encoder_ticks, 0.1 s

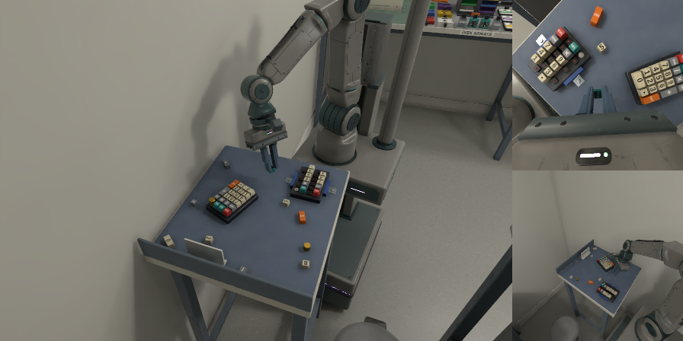R joints 19 -1 -5 125 21 57 -97, 407 -79 919, 15 27 -95, 88 -48 0, 14. Torso joints 362. Base. Camera 1063 278 1563, -63 -40 -66, -50 86 -4
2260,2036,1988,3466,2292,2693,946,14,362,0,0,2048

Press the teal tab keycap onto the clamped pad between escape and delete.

2194,2044,2047,3461,2287,2722,849,0,362,0,0,2048
